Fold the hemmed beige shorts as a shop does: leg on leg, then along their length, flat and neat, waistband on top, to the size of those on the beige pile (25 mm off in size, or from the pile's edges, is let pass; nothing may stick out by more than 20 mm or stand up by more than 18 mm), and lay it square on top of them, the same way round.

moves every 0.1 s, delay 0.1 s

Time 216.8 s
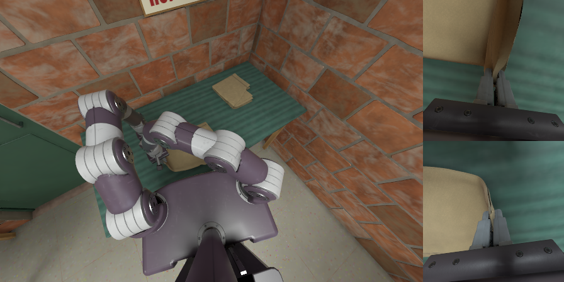C563 R433698317499600500416500446008e472586300 L412697347500600500416500446010e424579315

R516483508 L516482509
R516483508 L515483508
R516484509 L515484508
R515485508 L515485508
R514486507 L514485508
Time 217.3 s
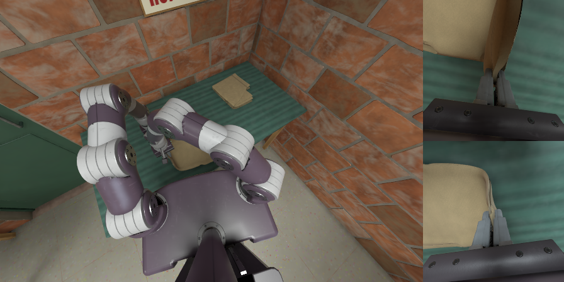C563 R441690322500600500416500446008e478576303 L420688353500600500416500446010e430573314

R513487507 L512487507
R511488506 L512489506
R510490505 L510490505
R509492504 L508491504
L505495502
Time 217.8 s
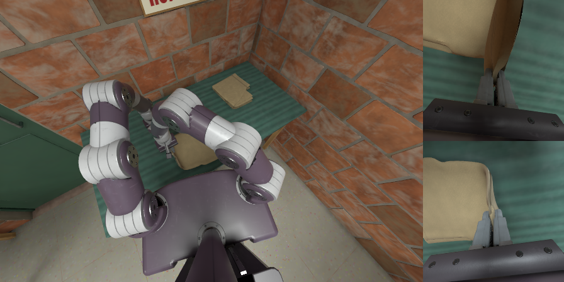C563 R447684326500600500416500446008e483570305 L425682356500600500416500446010e434570314

R502498500
L501499499
hold
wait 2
B500499500
L501499500 B503492500
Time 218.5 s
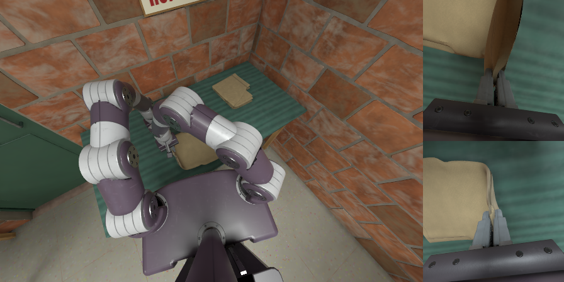C563 R447683326500600500416500446008e484569305 L426682357500600500416500446010e435569314

B507480500
B511466500
B515454500
B518447500
B519445500
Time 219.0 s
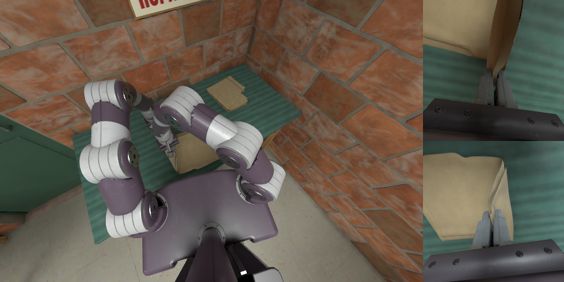C563 R448683327500600500416500446008e482569304 L427682357500600500416500446010e434570313

R499499498 B518447500
B515454500
B512465500
B508478500
hold
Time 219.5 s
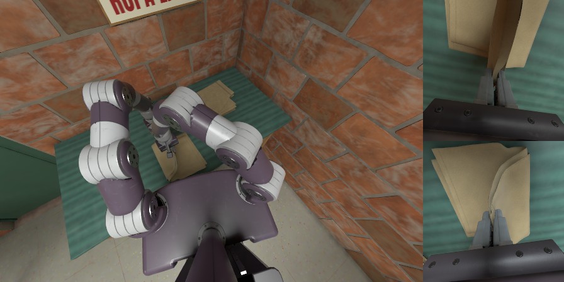C563 R446683326500600500416499446008e481569303 L425682356500600500416500446010e432569312

hold
hold
hold
hold
hold
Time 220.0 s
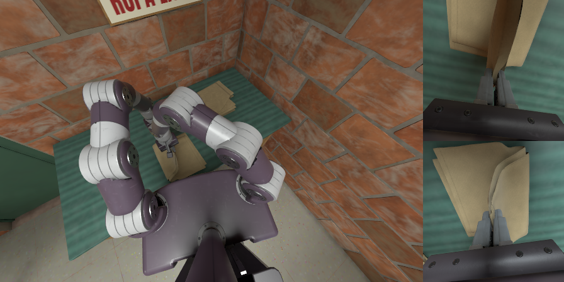C563 R448683327500600500416500446008e484569306 L426682357500600500416500446010e436569314

hold
hold
hold
hold
R504501501 L504501501
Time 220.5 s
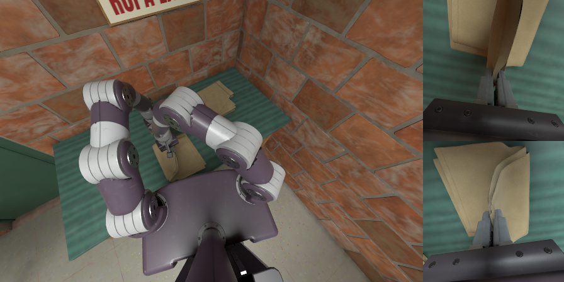C563 R447683327500600500416500446008e484569305 L426682357500600500416500446010e435570314

R507504503 L507504503
R508506504 L508506504
R509507504 L509507504
R510508505 L510508505
R511509506 L511508506
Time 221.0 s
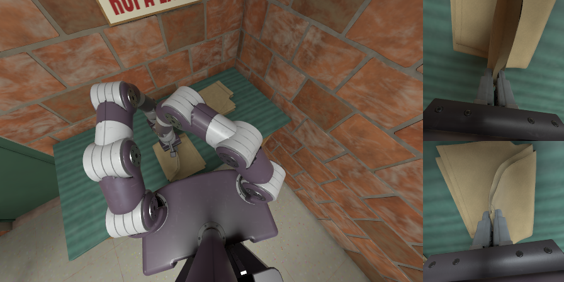C563 R451687329500600500416500446008e484571307 L429685359500600500416500446010e437572316

R512510506 L512510506
R512510506 L512510506
R512511506 L512511506
R513512506 L513511507
R513512507 L513512507
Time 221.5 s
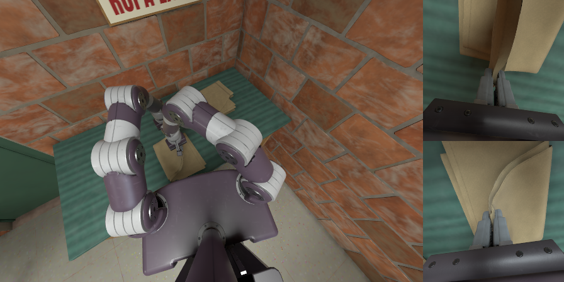C563 R456693332500600500416500446008e485574311 L435691362500600500416500446010e440578319

R513512507 L512512507
R512512507 L512512507
R512512507 L512512506
R511512506 L512512505
R511512505 L511512505
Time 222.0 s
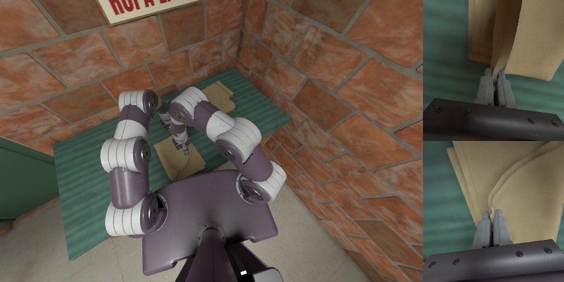C563 R463700336500600499416500446008e487579316 L441698366500600500416500446010e444586323

R510511505 L510511505
R509510505 L509510505
R509510504 L509510504
R508509503 L508509503
R507508503 L506508503
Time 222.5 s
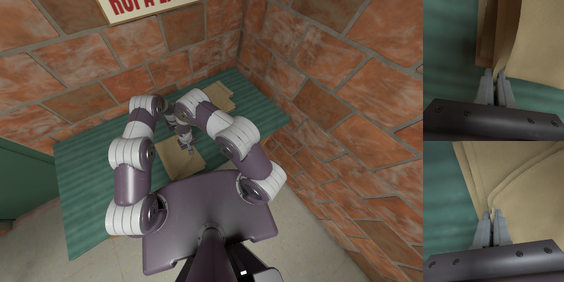C563 R467706339500600499416500446008e488584320 L446705369500600500416500446010e447593325

R505507503 L505507502
R503506502 L504506502
R503505500 L503505501
L502502500
R501500500 L501500499
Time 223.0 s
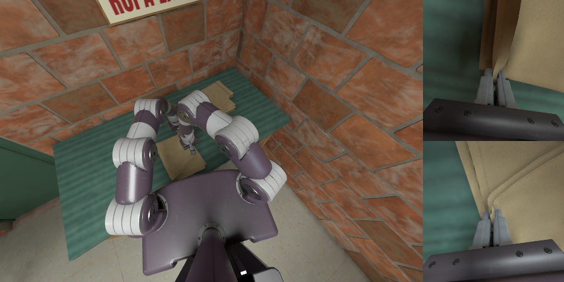C563 R469710340500600500416500446008e489587322 L448709371500600500416500446010e448597326

hold
hold
R501500500 L501500500
R502501501501499500500 L501501501500499500500
R503502503 L502503502
R504503504500499500500 L502503502500499500500
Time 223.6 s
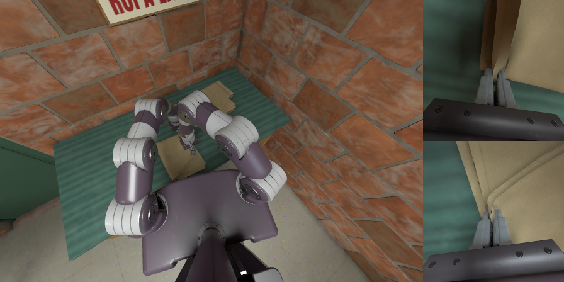C563 R469711341500600500416500445008e489588322 L448709371500600500416500445010e448598326

R505504504500498500500 L502503503501499500500
R505504504 L503503503501498500500
R504504504500499500500 L503504503500498500500
R504504504500498500500 L502504503
R504503504 L502504502500499500500
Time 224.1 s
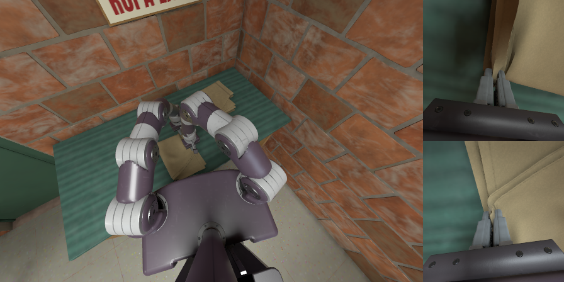C563 R471713343500600500418500443008e490590324 L449711373500600500418500443010e449602327

R504503504 L502503503501498500500
R504503503501499499500 L502502502
R503502502 L501502501
R502501501500499500500
hold
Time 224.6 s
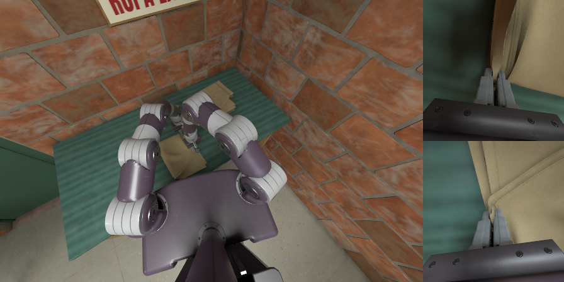C563 R473715345500600500419500442009e491592326 L450714374500600500419500441010e449605327

L501499500
hold
R501501499500500500509 L501500500500500500508
R502501500 L502500500
R504500502501500500510 L503499501500500500511
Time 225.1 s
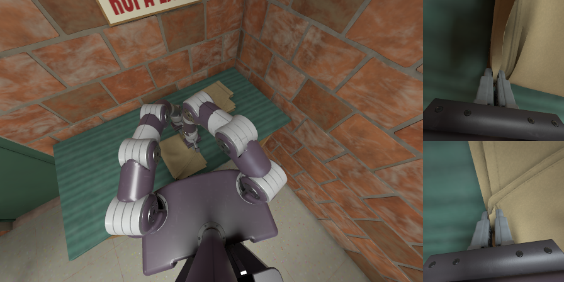C563 R473715346500600500419500441018e491592326 L450714375500600500419500441018e449605327

R505499502 L504499502
R505498502500500499510 L505499502500500500509
R505499503 L505499502
R505499503500500500510 L505499503500500500511
R505499502 L505500503
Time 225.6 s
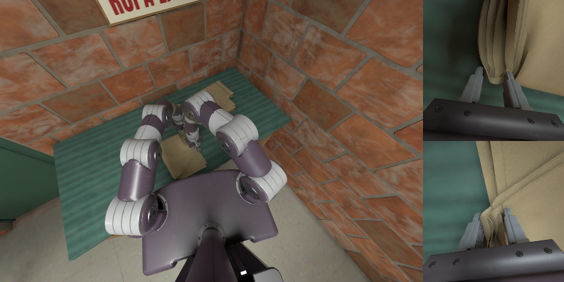C563 R475715347500600500419500441038e492592327 L452714376500600500419500441038e451606327

R505499502500500500508 L505499502501500500508
R505499503 L505499502
R504499502 L504499502
R502499501
hold
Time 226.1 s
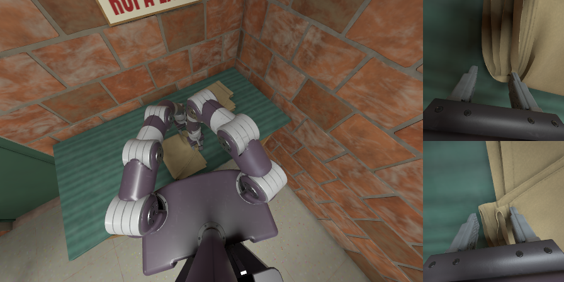C563 R478715349500600500419500441056e494592329 L454714378500600500419500441057e452608327

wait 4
L500500499
hold
hold
hold
R503499501 L504499501
R505499503 L507499503
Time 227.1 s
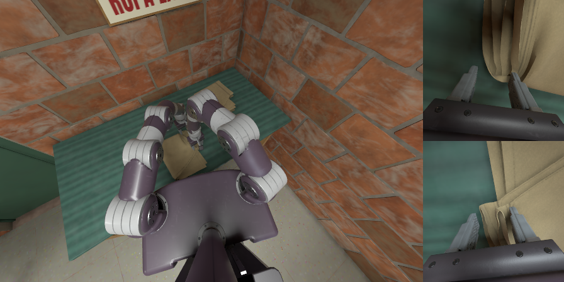C563 R478715349500600500419500441056e494592329 L454714378500600500419500441057e452608327

R506500503 L508499504
R506500503 L507499505
R506499503 L507499504
R505499503 L506500503
R505499502 L506499504
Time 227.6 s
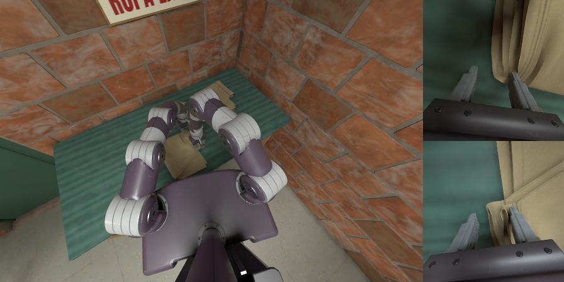C563 R480715351500600500419500441056e496592330 L458714380500600500419500441057e454611327

R505499502 L506499503
R504499502 L505500502
R503499502 L504499502
R503499501 L504499501
R503499501 L503499501
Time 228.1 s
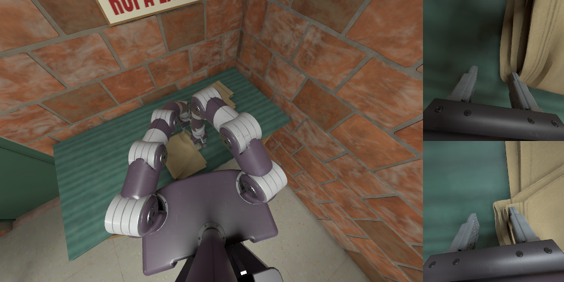C563 R482715352500600500419500441056e497592331 L460714382500600500419500441057e456614327

L503500501
R502500501
R502501501 L502501500
R502502500 L502502500
R502503500 L501503500
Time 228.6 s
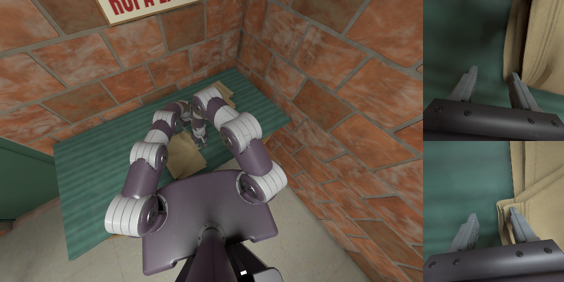C563 R484715353500600500419500441056e498592332 L462715383500600500419500441057e456616327

R502504500 L501503500
R501505500 L501504499
R501505499 L501504499
R501503499
hold
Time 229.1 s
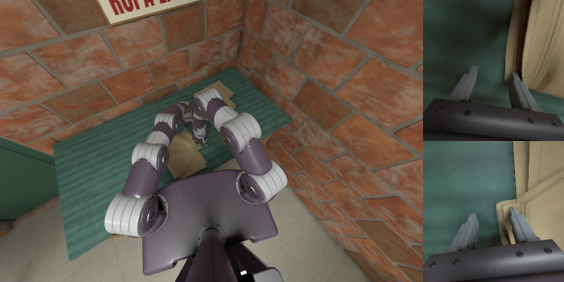C563 R484718354500600500419500441056e498594333 L462717384500600500419500441057e457619327

hold
hold
R502498500 L500495500
R502494500 L500491500
R502490500 L501488499
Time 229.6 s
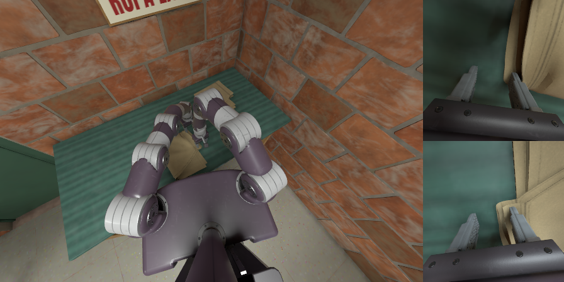C563 R484717354499600499419499441056e499594333 L462716384500600500419500441057e457619327

R501488499 L501487499
R501486499 L501486499
R500486499 L500486499
R500487499 L500486499
R500488498 L500488498
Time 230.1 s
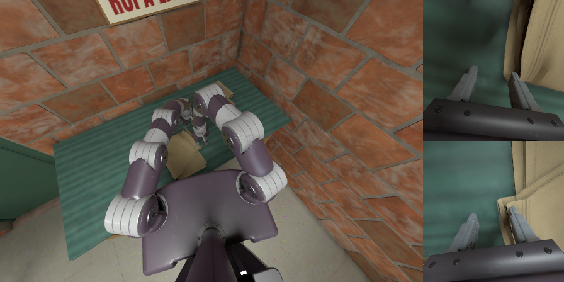C563 R484711354500600500419500441056e499588332 L463710384500600501419501441057e457612327

R498488495501500499500 L497488496
R494489490501500498497 L492489492501500499497
R488489483501501498500 L484489487501500498500
R483490475501501498500 L478489481501500498500
R478490469502500498500 L472490477501501498500
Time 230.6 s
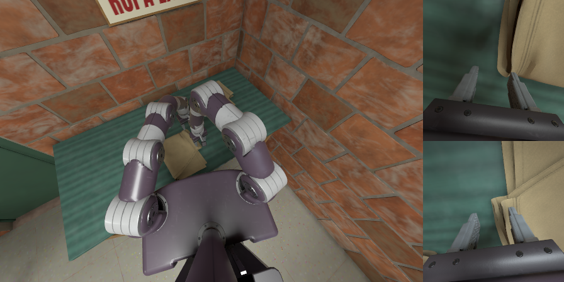C563 R482705350502600501419502442053e497583327 L459704381502600502419502441054e454602327

R476491465501500498500 L469490475501501498500
R474493463501501498500 L467491474501501498500
R474494463501501498497 L466493473501500498496
R475495466501500499500 L469496475501500498500
R478498470501500498500 L473498478501500498500
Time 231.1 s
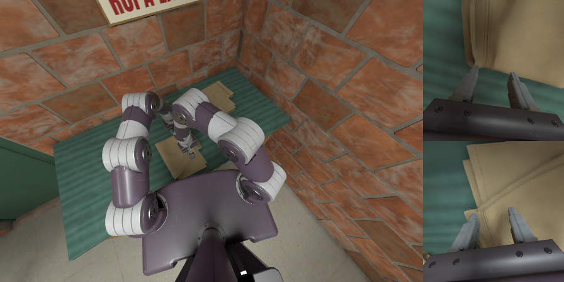C563 R469701332506600505418508443050e487578313 L443700368506600505419508443050e443587323

R480500473501500498500 L475500481501500498500
R481501476501500498500 L477501482501500498500
R482503477501500498500 L478502483501500498500
R482503478501500498496 L480503484502500497497
R483504479501500498500 L481505484502500497500
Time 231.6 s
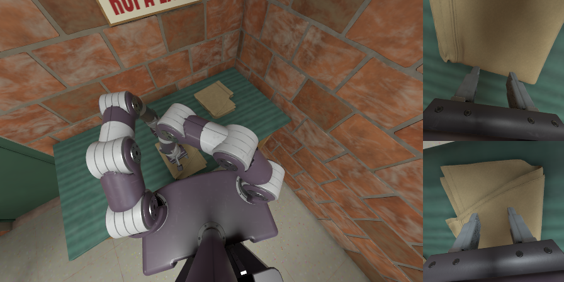C563 R458701319511599508419514443050e479580301 L429700358511599508419513443050e432583318

R485505480502500498500 L482505485501500498500
R486506482502500498500 L484506486501500498500
R486506484501500498500 L485506488502500498500
R488507485501500498500 L486506489
R489507486501500499497 L488506490501500499500
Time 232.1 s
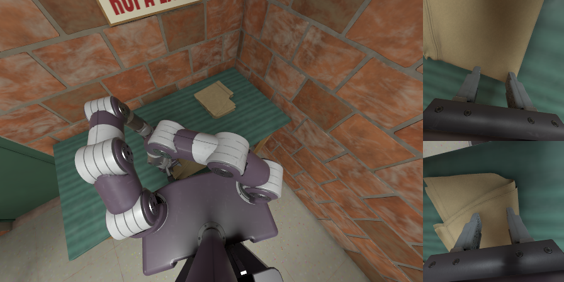C563 R450704309516598511420520444046e472586292 L419704351516598511420520444047e422585314

R490506488501500499500 L490506490501500498497
R492505490 L491506492
R496503494 L495503495
R500500498500500500500
R501499500
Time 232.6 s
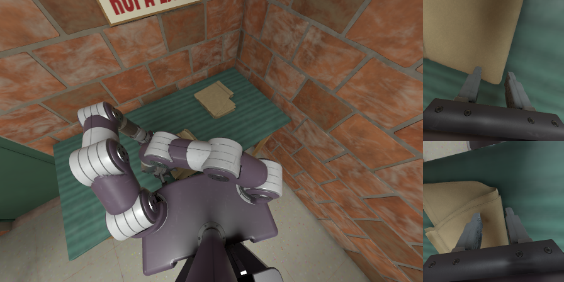C563 R445708303518597513420522444043e469591288 L414707347519597513420523444044e418588312

hold
hold
hold
R501502500 L502502498
R502505501 L503505498
R503507502500499500500 L504507498
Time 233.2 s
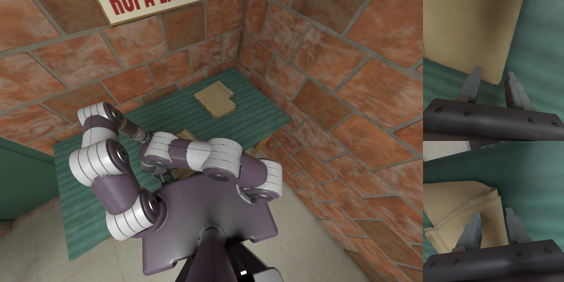C563 R445708303519597513420522444043e469592288 L414707347518597513420522444044e417589312

R504509502 L504508497501499500500
R503509501 L504509497
R502509501 L504509498
R502509500 L503509499
R502509500 L502508499
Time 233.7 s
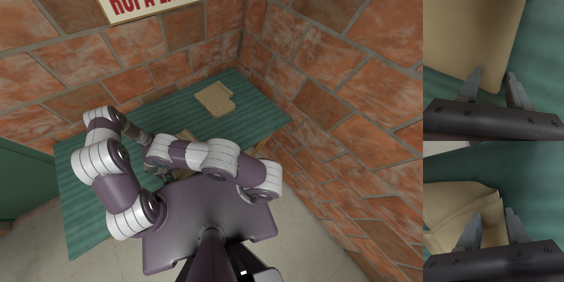C563 R446713305519597513421523443043e469596289 L416712346518597513421523443044e418593312

R501507500 L502507499
R501506500 L501506500
R501505499 L501505500
R501504499500499500500 L501504499
R501502500
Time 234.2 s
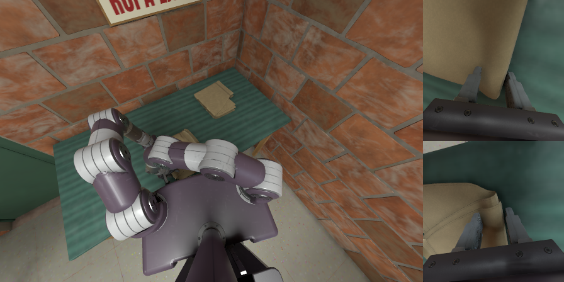C563 R446718305519597513421523444043e468600289 L416717346518597513421523443044e418597313

hold
hold
R502501500501500499497 L502501500500500499497
R503500501502500498493 L503501501501500498494
R504500501502500498500 L503501501502500497494
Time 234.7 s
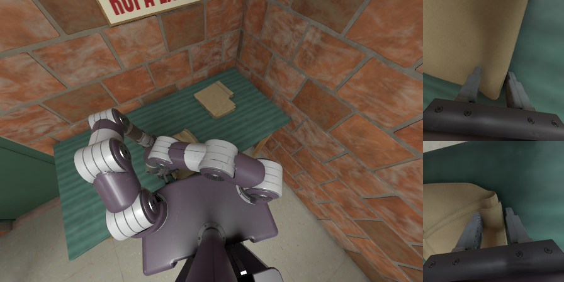C563 R446718305519597513421523443040e468600290 L416717346518597513421523443042e417597313

R504500501502500498494 L503500502502500497494
R504500501503500497500 L504500502502500497500
R503500502503500497497 L504500502503499497494
R504500502502500497500 L504500501503500497500
R504500502502501496494 L503500501503500497495
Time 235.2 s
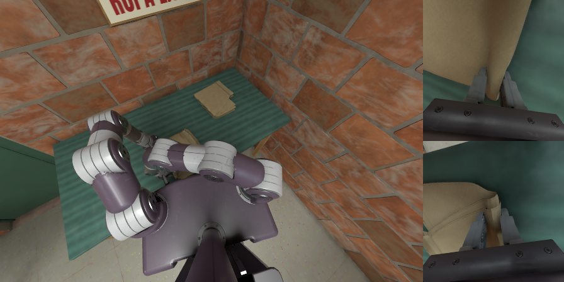C563 R447718306523596517422529444028e467602288 L417717347524596517422529444027e417598312

R504500501503501496500 L503500502503500496500
R503500501503500496496 L503500501503500496495
R503500501503499496500 L503500501503500496500
R503499501503500496494 L504500501502500496494
R504499501503500497500 L504500502502500497500
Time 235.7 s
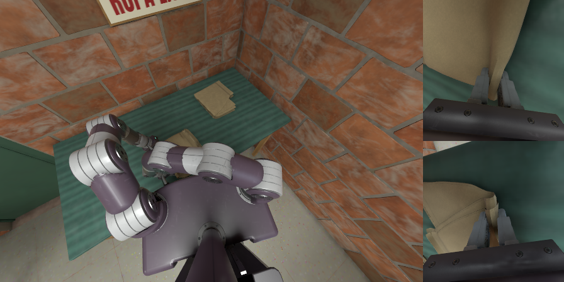C563 R448718307530593521425537445019e466604287 L418717348530593522424537446021e415600309

R504500501502500498495 L503500501501500498494
hold
R502500500500500500496
hold
R501501500500500500497 L501500500500500500495
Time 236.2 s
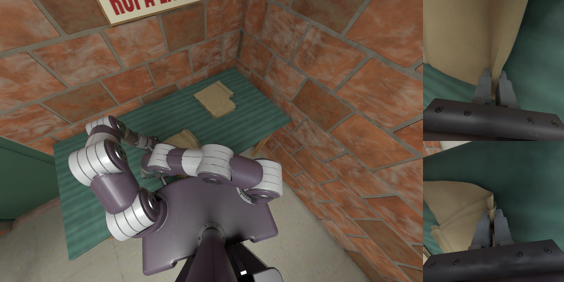C563 R449717307533591524426541447010e466605286 L419717348533591523426541447014e415601309

hold
R501501500500500500497
hold
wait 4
R503497501 L503496501
R505492503499500501500 L505491503
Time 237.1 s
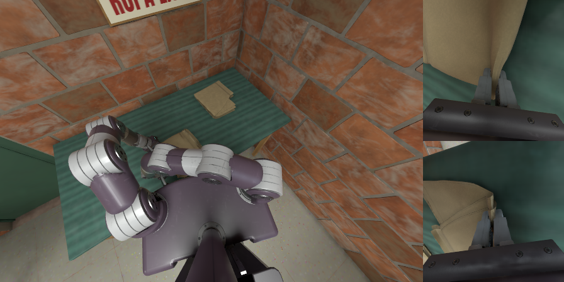C563 R449717307534591524426541447010e466605286 L419716348533591524426541447014e414601309

R506489504499500501497 L506489504500500500504
R507487504 L507487505
R507486505 L507485506500500501500
R507485506 L507484506
R508484507 L507483507
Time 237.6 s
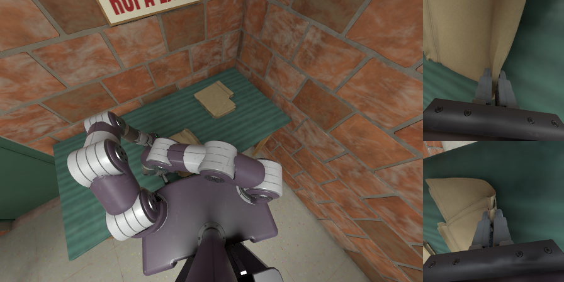C563 R451712309533592524426540446009e468599288 L421711350533592523426540447013e417596309

R509483507500500500500 L509483507
R510481507 L509481508
R509482507 L509482507
R506488505 L506488505500500500500
R503496501500500500500 L503495502
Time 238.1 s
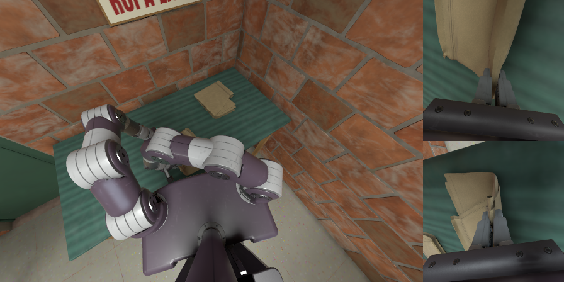C563 R455703313532592523426540446009e471589291 L425702354532592523425540447013e421588310

hold
hold
hold
R506491504 L505490503500500501500
R510482508 L510482508
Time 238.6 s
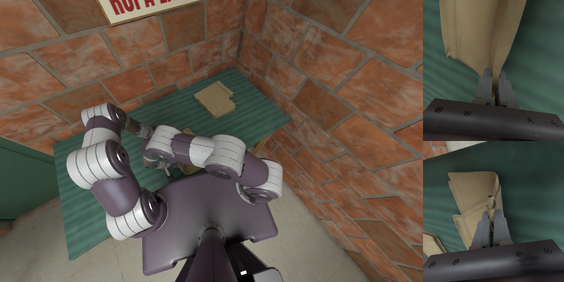C563 R456702314532592523426540446009e471588291 L426701355532592523425540446013e421587310

R512478510499501501500 L513478510
R513477510 L513477511
R513477511500500500500 L512476510499500500500
R513477511 L512476511
R514477511500500500500 L513476511500500501500
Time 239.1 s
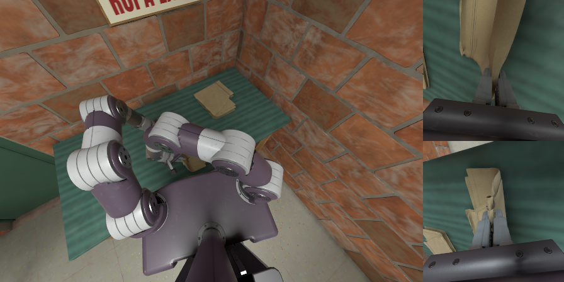C563 R461691319531592522425538446009e477577294 L431690360531592523425538446013e426579311

R514477511 L514476512500500501500
R515476511500500500500 L515475512
R515476512 L514476512
R515476512500500500500 L514476512500500500500
R515477512 L514477512
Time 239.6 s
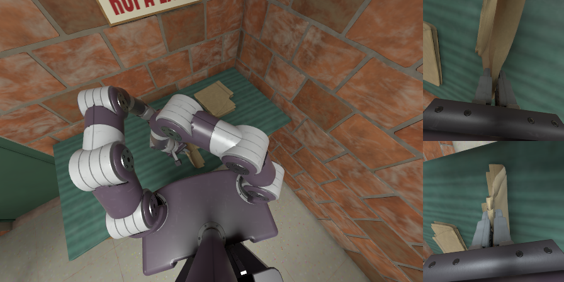C563 R468679326530593522425537446009e485566297 L438678367530593522425537446013e432571310

R515477512499500500500 L515476512500500501500
R515478511 L515477512
R515478511 L515478512
R514479511 L514479511500500500500
R514479511500501500500 L513478511
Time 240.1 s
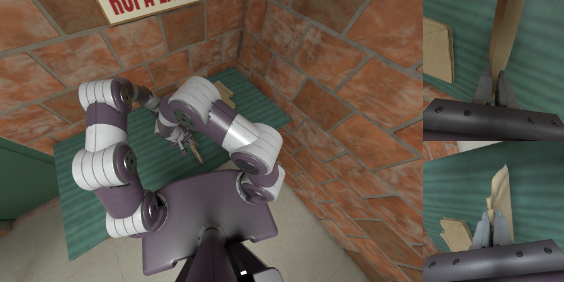C563 R475667333529593521425536445009e494557299 L445666374529593521424536445013e437566310

R514480511 L513479511
R514481510500500500500 L513481510499500500500
R513481510 L513482510
R512483508500500500500 L512483509
R511484508 L511484509
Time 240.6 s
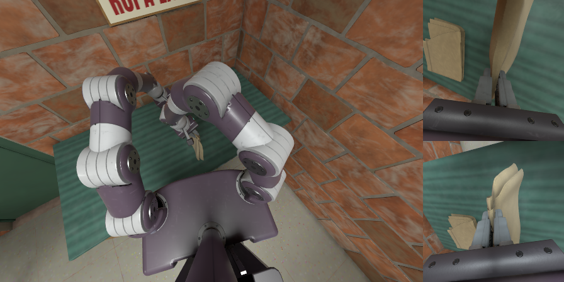C563 R482657339528594520424535445009e502550300 L452656380529594520424535445013e442563311

R510486507 L510485508500500501500
R509487507500500500500 L509487507
R509488506 L508488506
R508490504 L507490505
L504493502
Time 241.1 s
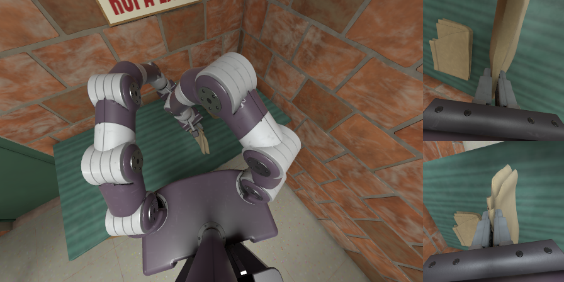C563 R486650344528594520424534445009e508546299 L457649384528594520424534445013e445562311

hold
R500499499
hold
hold
hold
